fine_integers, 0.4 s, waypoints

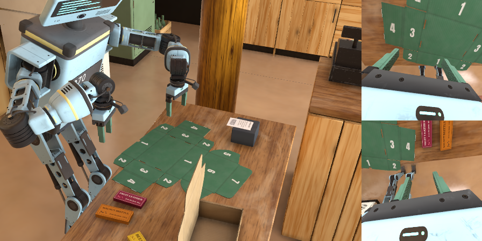R 380 -308 261, 0 0 -100, 15 -99 0, 56. L 488 126 170, -1 0 -100, -20 -98 0, 110. Base. Camera 1094 -1428 1148, -30 79 -53, 93 37 4
37964,-30799,26063,-31287,-2329,54,5551,48831,12648,16952,-31256,3143,106,11000,0,0,0

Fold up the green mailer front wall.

36932,-21624,21944,-31118,-4100,-56,2783,48824,12670,16962,-31263,3144,104,11000,0,-3,0
